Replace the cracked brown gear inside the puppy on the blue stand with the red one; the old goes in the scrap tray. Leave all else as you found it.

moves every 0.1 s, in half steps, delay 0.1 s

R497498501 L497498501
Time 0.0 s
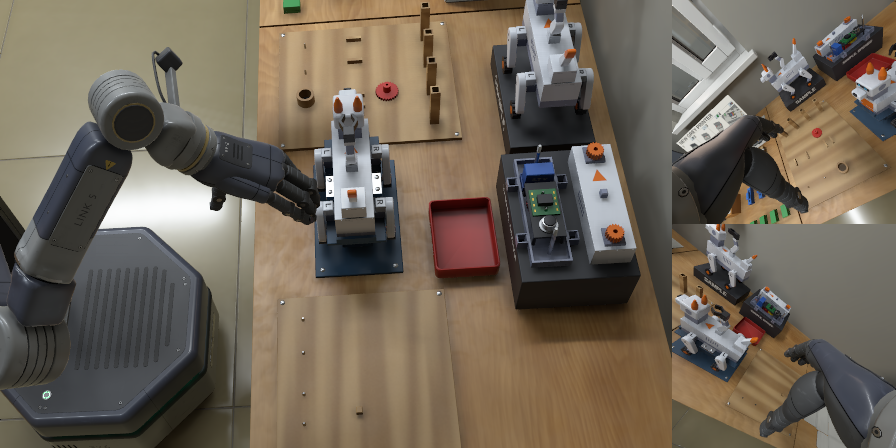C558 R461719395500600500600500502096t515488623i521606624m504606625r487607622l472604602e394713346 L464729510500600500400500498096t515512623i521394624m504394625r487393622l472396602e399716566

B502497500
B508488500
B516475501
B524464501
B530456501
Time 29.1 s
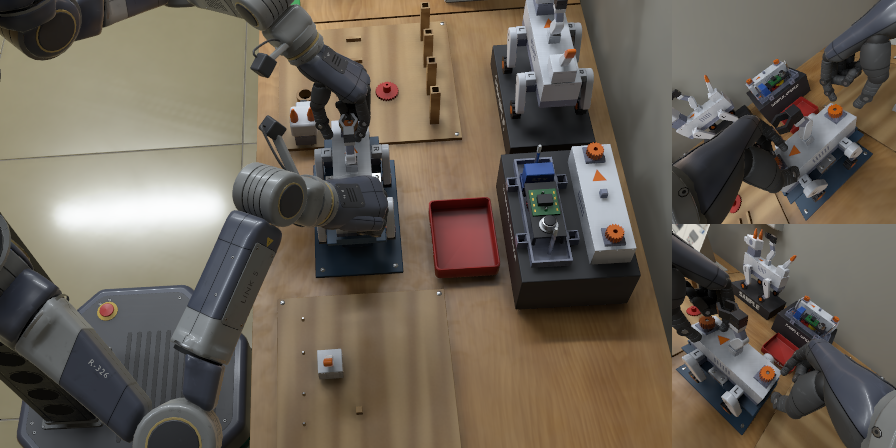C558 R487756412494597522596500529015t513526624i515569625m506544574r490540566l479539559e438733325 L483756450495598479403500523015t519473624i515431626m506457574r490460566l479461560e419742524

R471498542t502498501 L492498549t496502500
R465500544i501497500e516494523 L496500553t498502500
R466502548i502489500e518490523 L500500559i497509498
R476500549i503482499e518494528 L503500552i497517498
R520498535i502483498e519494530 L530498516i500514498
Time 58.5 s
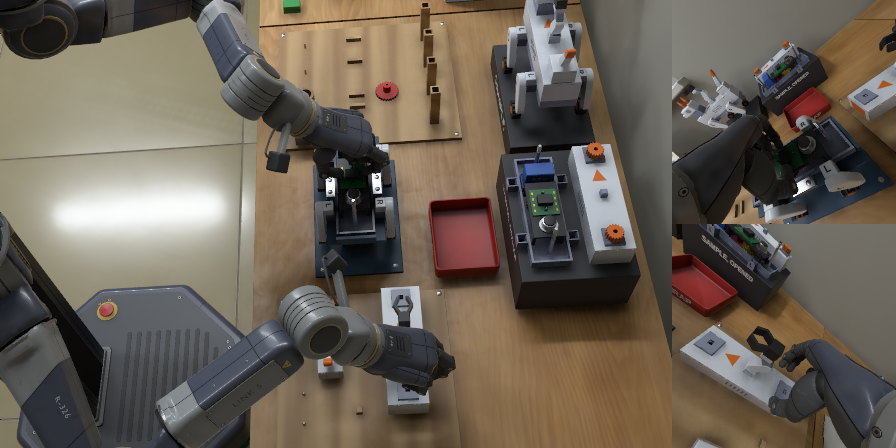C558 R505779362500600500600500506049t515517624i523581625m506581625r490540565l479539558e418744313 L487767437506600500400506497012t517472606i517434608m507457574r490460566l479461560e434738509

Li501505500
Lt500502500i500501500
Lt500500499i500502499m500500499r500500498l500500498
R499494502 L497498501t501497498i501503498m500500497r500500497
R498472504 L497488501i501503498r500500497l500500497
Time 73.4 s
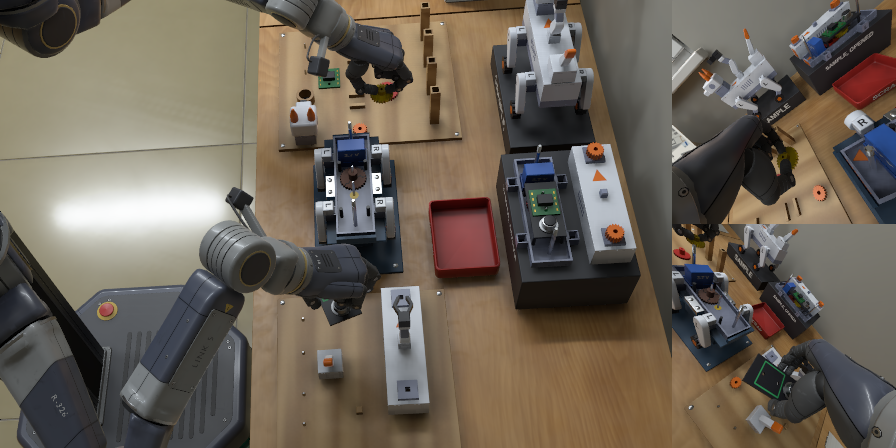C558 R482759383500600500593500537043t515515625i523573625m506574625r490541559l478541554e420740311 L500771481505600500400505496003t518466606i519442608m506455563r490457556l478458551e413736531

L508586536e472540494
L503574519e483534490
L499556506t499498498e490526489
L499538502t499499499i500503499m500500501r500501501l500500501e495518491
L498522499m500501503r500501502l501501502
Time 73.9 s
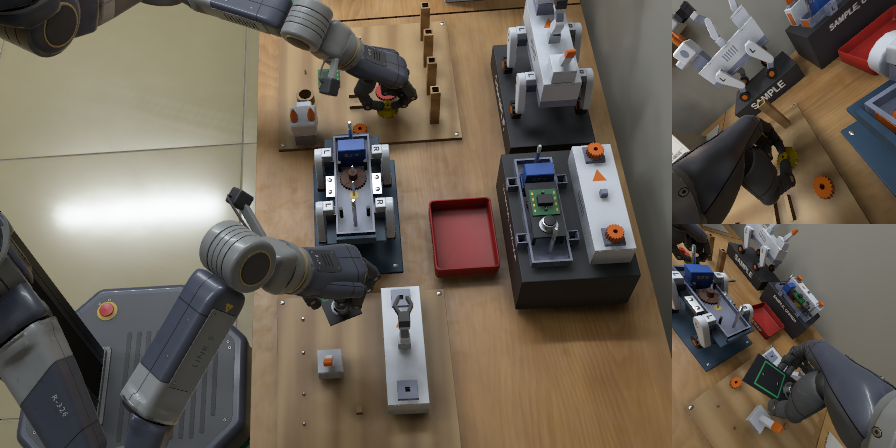C558 R482759383500600500593500537043t515515625i523573625m506574625r490541559l478541554e420740311 L502791488505600500400505496003t518466606i519442608m506455563r490457556l478458551e406745530

Lm500501504r500501503l501501503
Lr500501503
hold
hold
L497498501t500500499i500502499
L497496501t501500500i500501500r500500499
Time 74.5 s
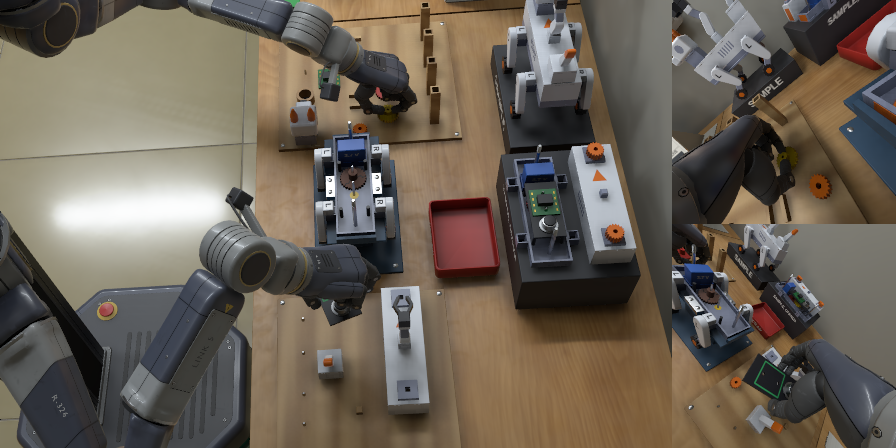C558 R482760383500600500593500537043t515515625i523573625m506574625r490541559l478541554e420740311 L502793488505600500400505496002t517466606i518442608m506456567r490459560l479459554e406746529

Lt500501500i500498500
Lt500503500i500497500
Lt499505501i499496499
L498496499t499508500i499491499m500500502r500500502l500501501
L498482499t499507501i499491500m500500504r500501503l500500502
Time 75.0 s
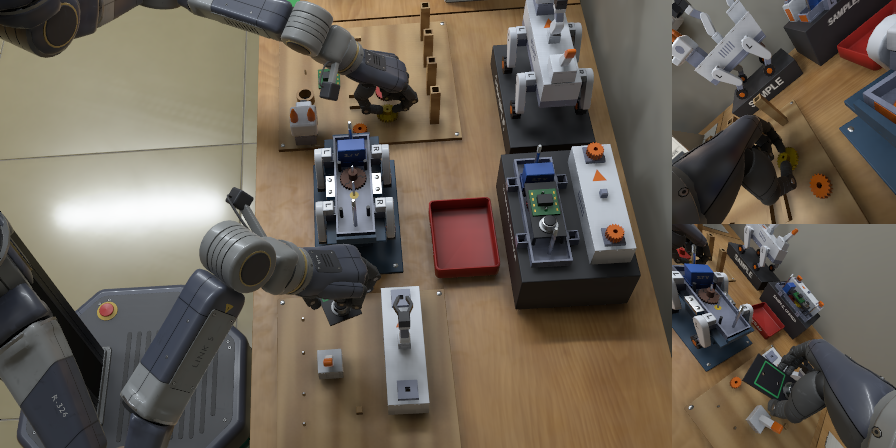C558 R482760383500600500593500537043t515515625i523573625m506574625r490541559l478541554e420740311 L502793488505600500400505496007t518470606i518439608m506456567r490459559l479459554e406746529

L498464499t499504500i499493500m500500505r500502503l500500502
L498446499m500500505r500501503l500500502
L498436499e515466511
L498442499r500500502l500500502
L498456499m500500501r500500502
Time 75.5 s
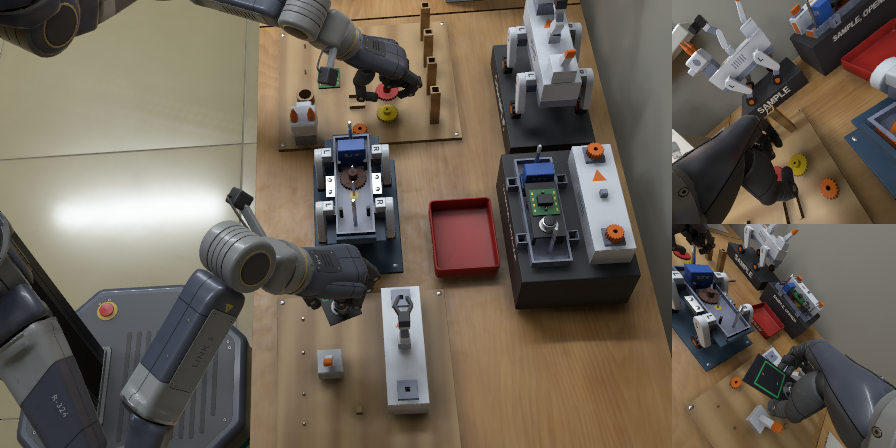C558 R482759383500600500593500537043t515515625i523573625m506574625r490541559l478541554e420740311 L502782488505600500400505496018t516476607i517429608m506456573r490460563l478460557e407742531

L498476499
Ll501501502
Lr500500501
Ll500501501
hold
Lt501502504i499497506
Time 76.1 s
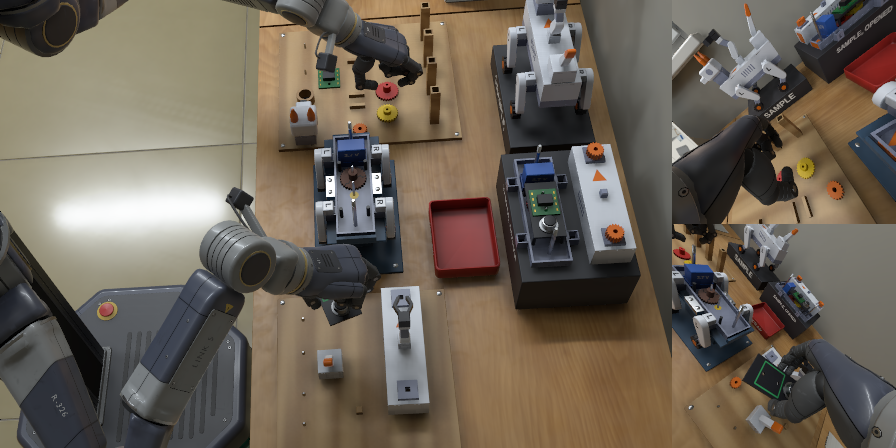C558 R482760383500600500593500537043t515515625i523573625m506574625r490541559l478541554e420740311 L502777488505600500400505496019t516477607i517429608m506456574r490460566l479461560e408739532

Lt501511513i498486514
Lt502524517i498474516
Lt501531511i500471508
Lt498523503i501482501
Lt497512499
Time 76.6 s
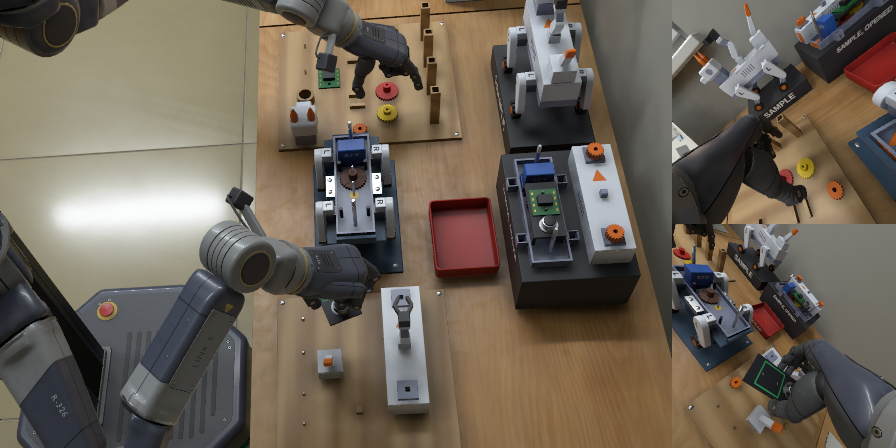C558 R482760383500600500593500537043t515515625i523573625m506574625r490541559l478541554e420740311 L502777488505600500400505496063t518505624i515398625m506456574r490460566l478461560e408739532

hold
hold
L496480494t500492501i500504501
L495462487t500489501i500511501
L491450472t500487501i500512501
L486444459501500503500t500488500i500513500e529468498
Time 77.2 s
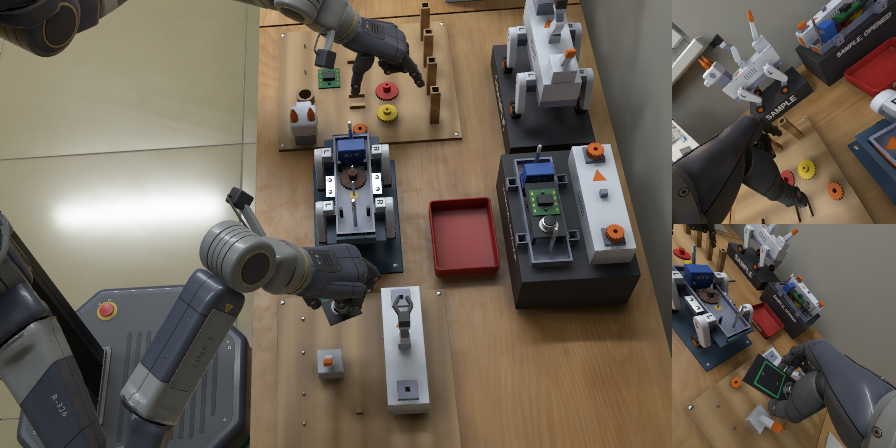C558 R482760383500600500593500537043t515515625i523573625m506574625r490541559l478541554e420740311 L502773487505600500400505496061t515505624i515401625m506456574r490460566l478461560e410737532

L483442449t500488500i500513500e538464493
L480444441t500488500i500513500e541466487
L478450431499500502500t500488500i500512500
L477454429t500489500i500512500
L477460424499500502500t500491500i500511500
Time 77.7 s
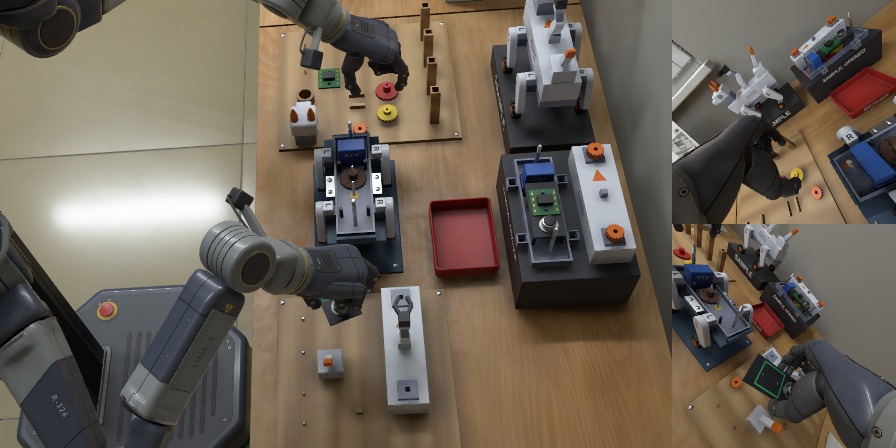C558 R482759383500600500593500537043t515515625i523573625m506574625r490541559l478541554e420740311 L497758472504600500400504496032t515486625i515422625m506456574r490460566l478461560e419729529

L476468421500500504500t500491500i500505500e554472463
L474480421t500498500i500504500e550476461
L474492421t500497500e545486457
L476508430t500498499i500504499e536500457
L480520441499500502500t500492498i500508498m500500497r500499498l501500498e528508462
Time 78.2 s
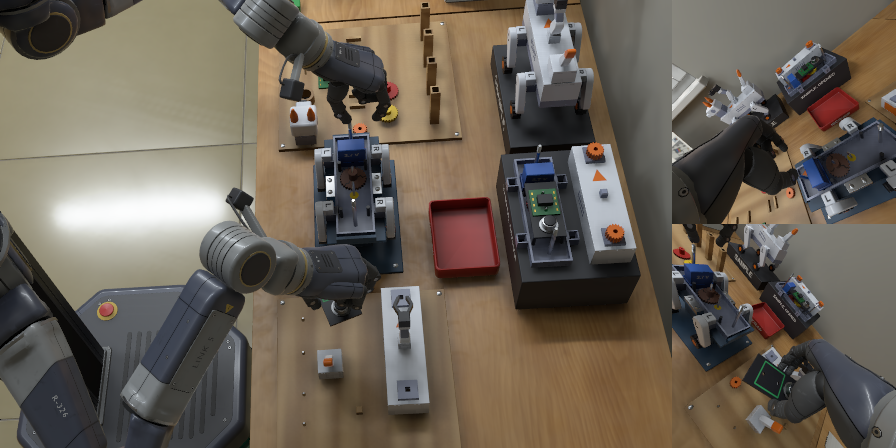C558 R482760383500600500593500537043t515515625i523573625m506574625r490541559l478541554e420740311 L491751451502600500400502496017t515476625i515432625m506456574r490460566l478461560e432723519

L484532456t500498500i500501500m499500500r500499500l501500500e518510473
L488538468t500496500i500503500m500500499r500500499l500500499e510514483
L493538482499502502500t500503501i500496501m500500502r500500501l500500501e502520490
L497534492
L498522499500500500500
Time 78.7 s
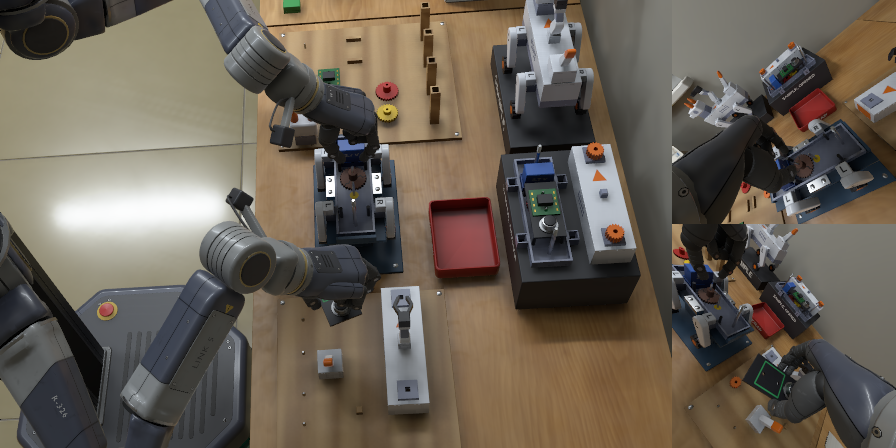C558 R482760383500600500593500537043t515515625i523573625m506574625r490541559l478541554e420740311 L488760440500600500400500496010t515471624i516436625m506457573r490460565l479461559e437726513

hold
hold
hold
L499512502
L499524502
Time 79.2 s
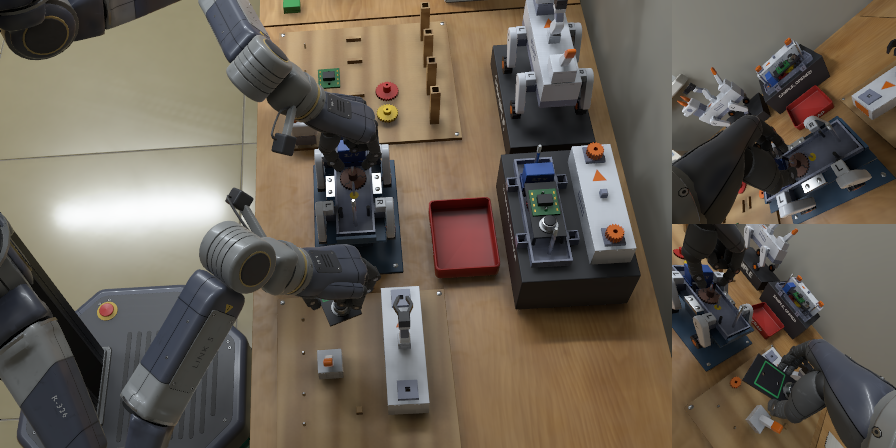C558 R482760383500600500593500537043t515515625i523573625m506574625r490541559l478541554e420740311 L488763440500600500400500496014t515474624i516433625m506457574r490460566l479461560e436728512

L497526501
L497520501
L497510501
hold
L497500501
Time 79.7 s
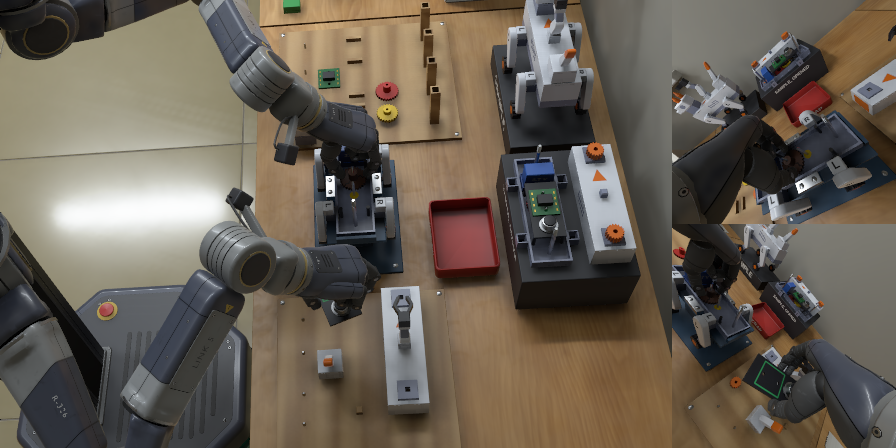C558 R482760383500600500593500537043t515515625i523573625m506574625r490541559l478541554e420740311 L488768440500600500400500496014t515474624i516433625m506457574r490460566l479461560e435731513

hold
Lt500495500i500503500
Lt500494500i500504500
Li500504500
Lt500496500i500504500
Lt500496500i500504500
Lt500501500i500505500
